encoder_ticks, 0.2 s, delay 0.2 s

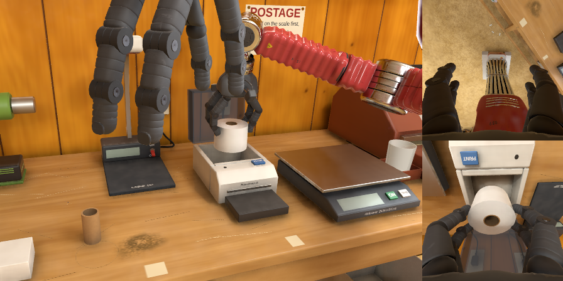R joints 80 57 -56 81 -115 102 151, 603 -485 945, 16 -16 -97, 71 71 0, 70, tips 19 -45 147, 18 41 147, -18 41 147, -18 -43 147. L joints 131 26 -88 96 -56 103 -15, 429 70 1166, 0 0 -100, 0 -100 0, 126, tips 18 74 147, 18 -74 147, -18 -74 147, -18 74 147. Torso joints 357. Camera 282 330 1243, 39 -85 -36, -90 -43 3
2958,2691,1412,2966,745,3213,3768,70,19,-45,147,18,41,147,-18,41,147,-18,-43,147,3541,2339,1045,3139,1409,3216,1875,126,18,74,147,18,-74,147,-18,-74,147,-18,74,147,357

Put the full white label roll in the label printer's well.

2899,2698,1403,2977,732,3153,3782,55,18,-37,146,18,25,145,-18,25,145,-18,-25,145,3541,2339,1045,3140,1409,3216,1875,126,18,74,147,18,-74,147,-18,-74,147,-18,74,147,357
